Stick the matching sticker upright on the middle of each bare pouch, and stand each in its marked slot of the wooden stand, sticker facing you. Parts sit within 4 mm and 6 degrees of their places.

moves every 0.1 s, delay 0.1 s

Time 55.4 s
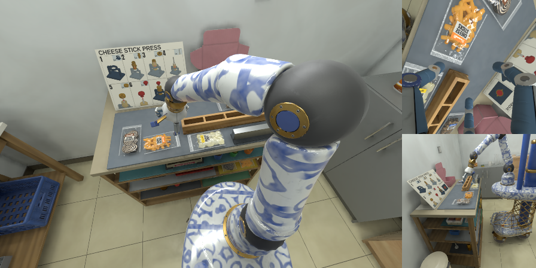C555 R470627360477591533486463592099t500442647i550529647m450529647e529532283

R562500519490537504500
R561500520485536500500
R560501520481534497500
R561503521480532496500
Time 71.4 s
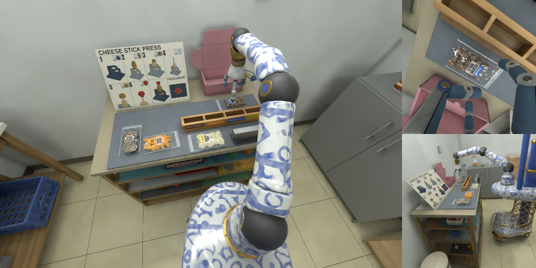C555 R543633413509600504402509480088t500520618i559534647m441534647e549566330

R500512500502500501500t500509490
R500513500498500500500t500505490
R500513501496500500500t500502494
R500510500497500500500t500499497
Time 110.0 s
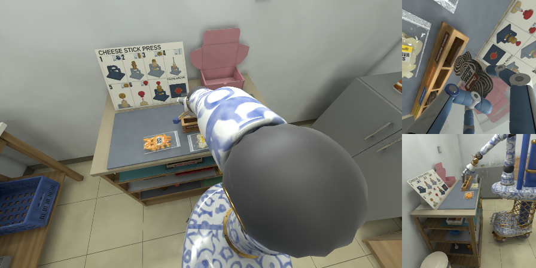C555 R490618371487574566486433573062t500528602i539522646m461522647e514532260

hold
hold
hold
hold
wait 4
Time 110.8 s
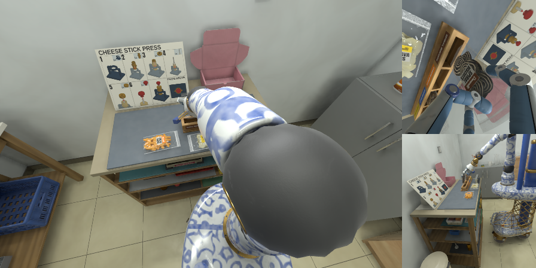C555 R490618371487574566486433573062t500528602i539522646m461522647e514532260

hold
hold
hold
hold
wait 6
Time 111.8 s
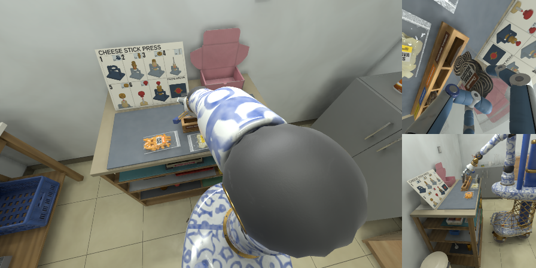C555 R490618371487574566486433573062t500528602i539522646m461522647e514532260

hold
hold
hold
hold
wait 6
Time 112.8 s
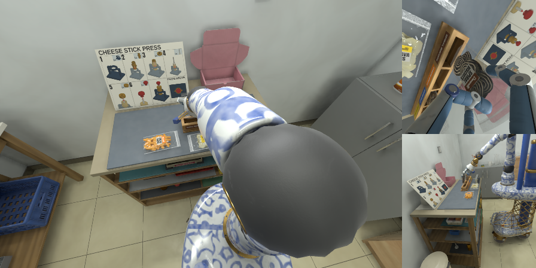C555 R490618371487574566486433573062t500528602i539522646m461522647e514532260

hold
hold
hold
hold
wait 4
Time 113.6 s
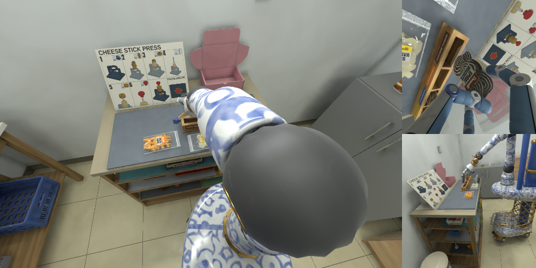C555 R490618371487574566486433573062t500528602i539522646m461522647e514532260

hold
hold
hold
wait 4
R500502499
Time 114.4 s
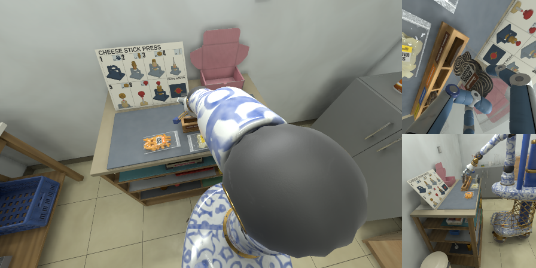C555 R490618371487574566486433573062t500528602i539522646m461522647e514532260

R500504499500500499500
R501505498501501498500
R500506498501501498500
R500506498
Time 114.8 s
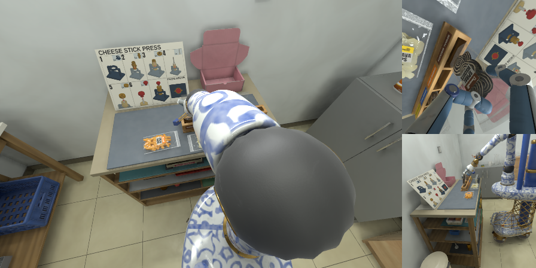C555 R490621370489574566485433573062t500528602i539522646m461522647e512532260

R500505499500501499500
hold
hold
hold
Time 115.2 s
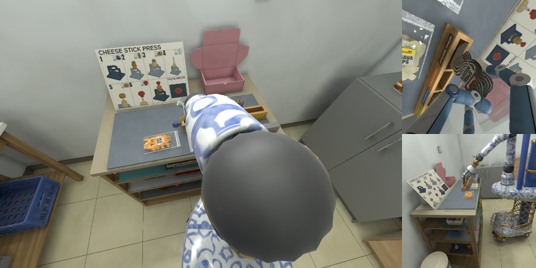C555 R490622370491574566485433573062t500528602i539522646m461522647e510533260

hold
hold
hold
hold
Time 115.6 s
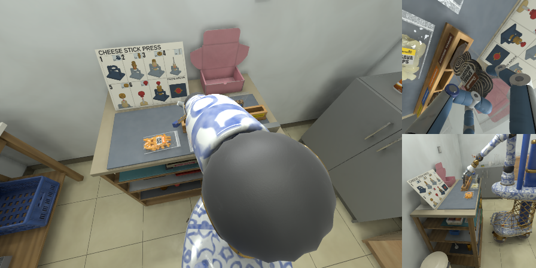C555 R490622370491574566485433573062t500528602i539522646m461522647e510533260

hold
hold
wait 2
R500504499
R500508499
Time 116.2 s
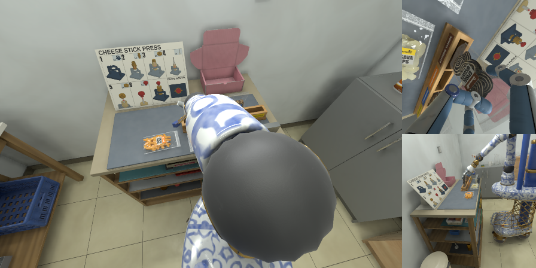C555 R490622370491574566485433573062t500528602i539522646m461522647e510533260

R501509500
R500508500
R500505500
R500502500
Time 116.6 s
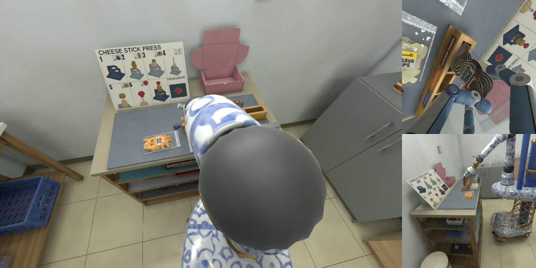C555 R490626369491574566485433573062t500528602i539522646m461522647e509533262

hold
hold
hold
hold
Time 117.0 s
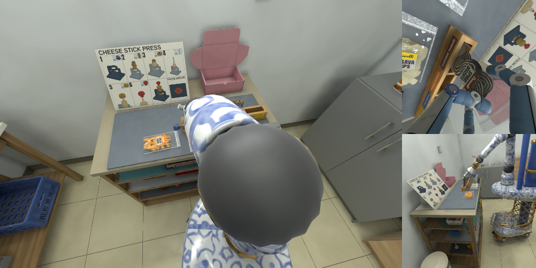C555 R490626369491574566485433573062t500528602i539522646m461522647e509533262

R500504501499500500500
R500509501497500500500
R500511501497500500500
R500510500498500500500
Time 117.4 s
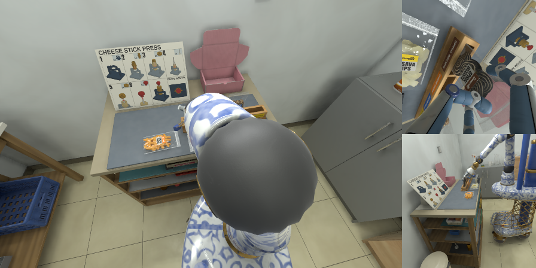C555 R490629370491576564485435575062t500528602i539522646m461522647e509533265

R500509500
R500508500499500500500
R500504501500500500500
R500501502501500500500
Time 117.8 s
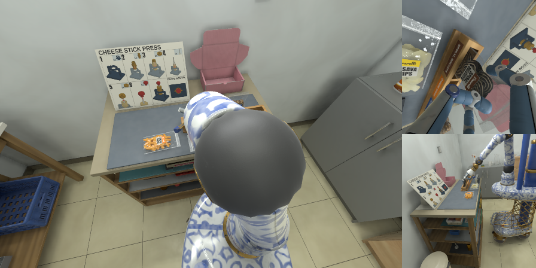C555 R490632370491577564485436575062t500528602i539522646m461522647e508534267

R500500503502500500500
R499501504503500501500
hold
hold
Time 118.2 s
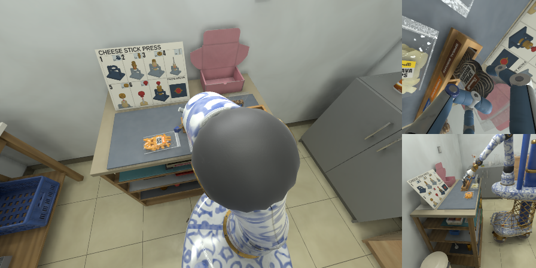C555 R489632371490574566486433573062t500528602i539522646m461522647e508534268

hold
hold
hold
Ri515509500m484509500
hold
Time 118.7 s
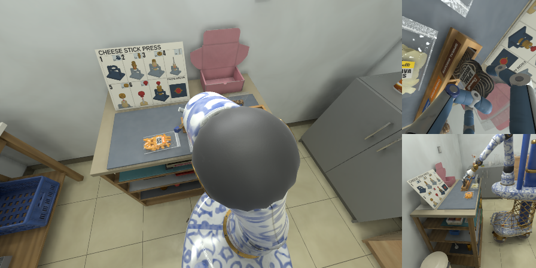C555 R489632371490574566486433573066t500528602i541523647m459523647e508534268

Ri515509499m485509499
Ri510506499m491506499
Ri507504500
Ri505503500
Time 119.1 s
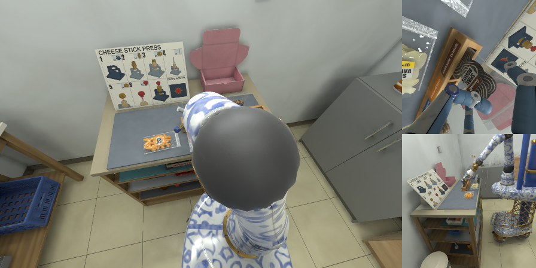C555 R489632371490574566486433573090t500528602i557533646m443533646e508534268

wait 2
Rt500499496
Rt500499497
Rt500499497
Rt500499498
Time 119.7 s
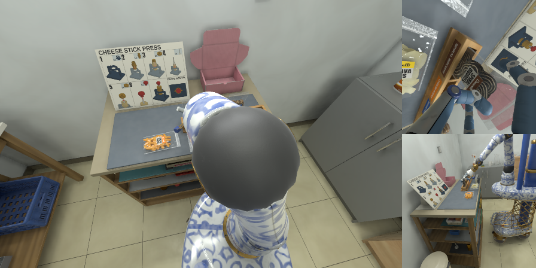C555 R489632371490574566486433573092t500527598i559534646m442534646e508534268

hold
Rt500500499
hold
Rt500501501
hold
Rt500500501
Rt500500502
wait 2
Rt500500498
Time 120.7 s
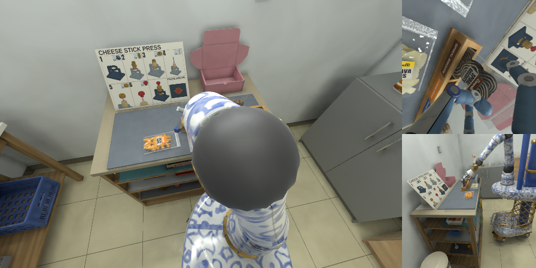C555 R489632371490574566486433573092t500527600i559534646m442534646e508534268

Rt500499497
hold
hold
hold
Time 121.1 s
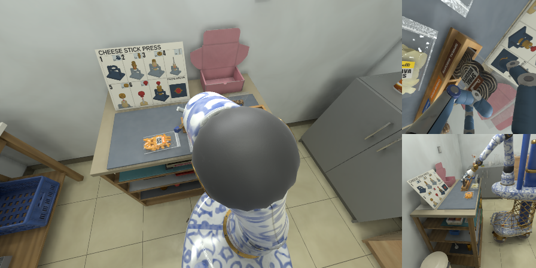C555 R489632371490574566486433573092t500526597i559534646m442534646e508534268

hold
hold
Rt500501501
R501499498
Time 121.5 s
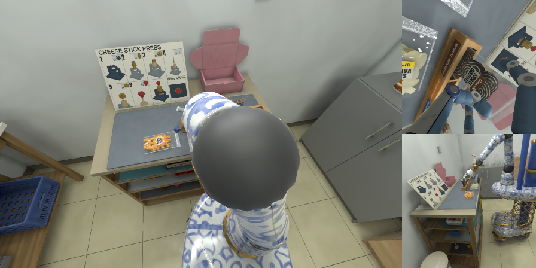C555 R489632371490574566486433573092t500527597i559534646m442534646e508534268

R503495489t500501501
R504489479t500501501
R505483471499501501500t500501502
R506479468497503503500t500500501
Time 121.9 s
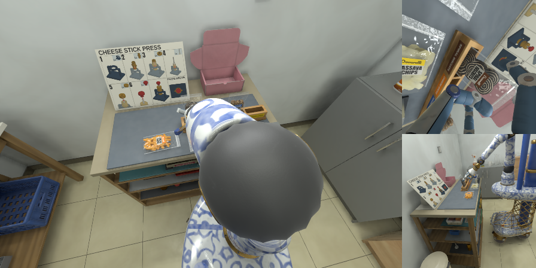C555 R491628364490575566486434574093t500528599i559534646m442534646e511533259

R502478468492506506500t500499498
R491480473482512511500
R479484480474518516500
R469492489472523519500
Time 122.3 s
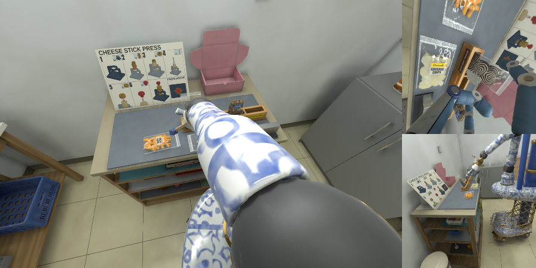C555 R487621352487586549507451587092t500527597i559534646m442534646e515532250

R463499494476527520500
R459503496482532520500e483504520
R457505496486535519500e468510506
R456507497487536517500t500500501
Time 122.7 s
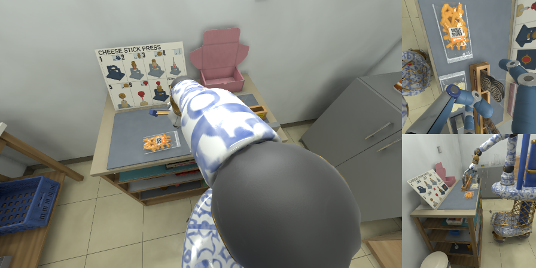C555 R471622349478592532554484583092t500527597i559534646m442534646e508534257

R458510499486536513500
R459515500481535508500t500500501
R463521500476531504500t500501501
R472526502474525501500t500501502
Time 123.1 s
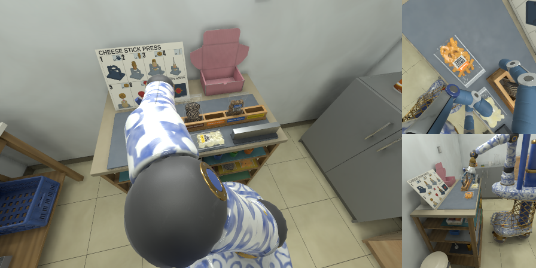C555 R454627348480596517587510548092t500527598i559534646m442534646e487545261

R481527502476519499500
R489525501483513499500t500499498
R496520500491507500500
R500510500496503500500
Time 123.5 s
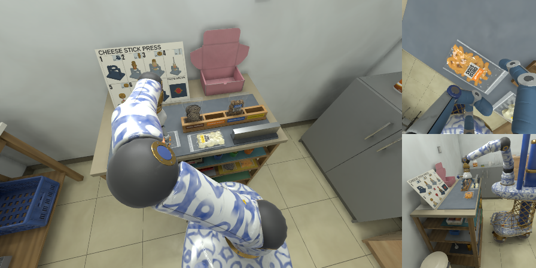C555 R449637348483598496595518526092t500527598i559534646m442534646e477555273

hold
hold
R500500500
R500500500
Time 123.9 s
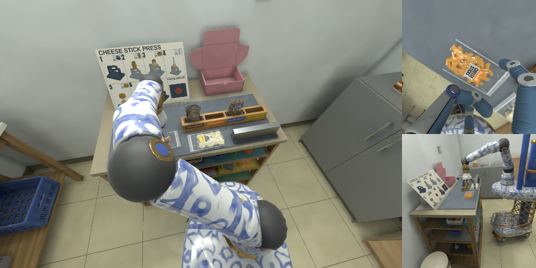C555 R449638348482598495595518525092t500527597i559534646m442534646e476555274

Rt500500501
hold
Rt500501501
Rt500501501
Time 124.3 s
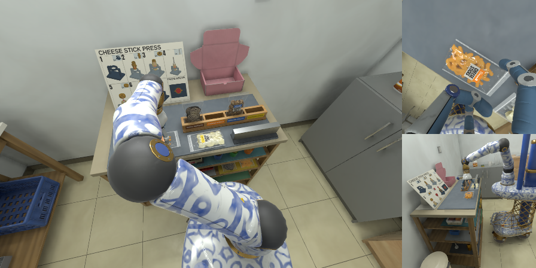C555 R449638348482598495595518525092t500527598i559534646m442534646e476555274

Rt500501502
hold
Rt500499498
hold
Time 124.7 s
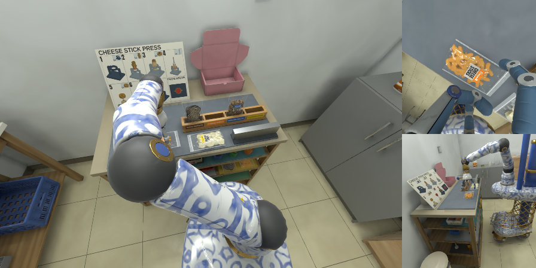C555 R449638348482598495595518525093t500528599i559534646m442534646e476555274

hold
hold
hold
hold
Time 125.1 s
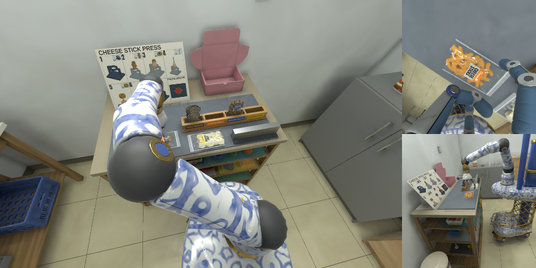C555 R449638348482598495595518525092t500527597i559534646m442534646e476555274

hold
Rt500500501
hold
Rt500501501
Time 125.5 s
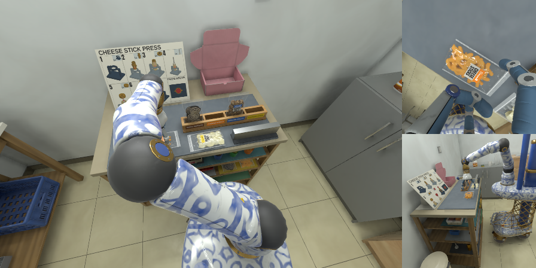C555 R449638348482598495595518525092t500527598i559534646m442534646e476555274

Rt500501502
Rt500501502
hold
Rt500499498
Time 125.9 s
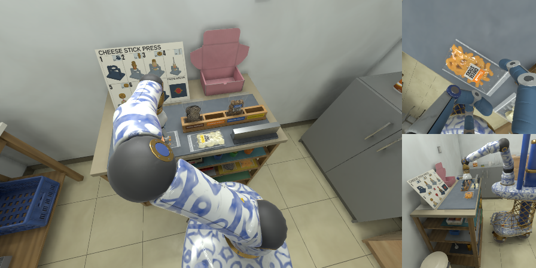C555 R449638348482598495595518525093t500528600i559534646m442534646e476555274

hold
hold
hold
hold
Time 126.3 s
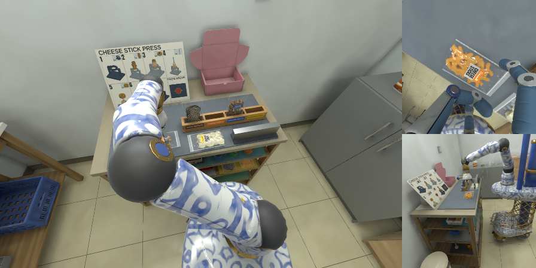C555 R449638348482598495595518525092t500527597i559534646m442534646e476555274

hold
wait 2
R499508500501500501500t500501501
R498516500501499501500
R498521501t500501502
